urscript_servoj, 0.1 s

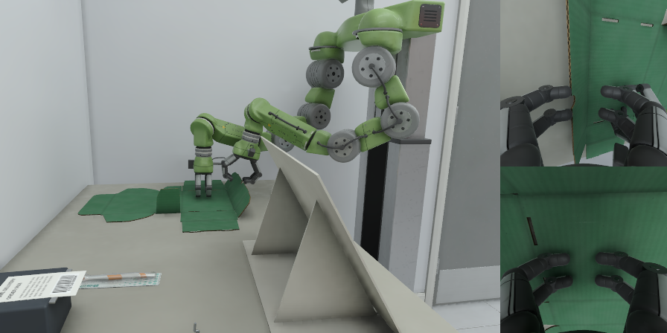R joints -15 14 34 58 131 133 56, 560 -65 -3, 3 0 -100, 0 100 0, 32, tips 18 -25 127, 18 23 127, -18 24 128, -18 -24 128. L joints -34 -30 78 65 127 126 -14, 443 -2 61, 27 0 -96, 96 -1 27, 37, tips 18 30 130, 18 -24 126, -18 -23 126, -18 30 130. Torso joints 635. Base. Camera 605 1213 364, -16 -97 -20, -99 16 1
servoj([-0.2700, 0.2520, 0.5914, 1.0159, 2.2827, 2.3201, 0.9831]) # right
rq_move(191) # right
set_thumb([0.018, -0.025, 0.127]) # right
set_index([0.018, 0.023, 0.127]) # right
set_middle([-0.018, 0.024, 0.128]) # right
set_ring([-0.018, -0.024, 0.128]) # right
servoj([-0.5894, -0.5181, 1.3644, 1.1430, 2.2136, 2.2010, -0.2394]) # left
rq_move(180) # left
set_thumb([0.018, 0.030, 0.130]) # left
set_index([0.018, -0.024, 0.126]) # left
set_middle([-0.018, -0.023, 0.126]) # left
set_ring([-0.018, 0.030, 0.130]) # left
set_torso([0.635])
set_base([0.000, 0.000, 0.0000])

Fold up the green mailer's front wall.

servoj([-0.2703, 0.2407, 0.5548, 1.0200, 2.3140, 2.2804, 1.0136]) # right
rq_move(178) # right
set_thumb([0.018, -0.026, 0.130]) # right
set_index([0.018, 0.027, 0.131]) # right
set_middle([-0.018, 0.026, 0.130]) # right
set_ring([-0.018, -0.026, 0.130]) # right
servoj([-0.5773, -0.4818, 1.3588, 1.1152, 2.2125, 2.1968, -0.2482]) # left
rq_move(189) # left
set_index([0.018, -0.019, 0.127]) # left
set_middle([-0.018, -0.019, 0.128]) # left
set_ring([-0.018, 0.029, 0.131]) # left
set_torso([0.634])
set_base([0.000, 0.000, -0.0001])
